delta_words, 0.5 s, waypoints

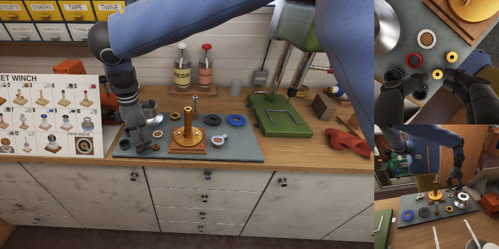R -178 448 441, 1 100 -1, 53 -2 -85, 33, tips 0 -28 176, 15 27 178, -15 27 178. Camera 498, 0 63 77, 100 0 0

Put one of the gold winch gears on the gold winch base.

R right 1 down 14 away 1 open 1t500500500i500500500m500500500
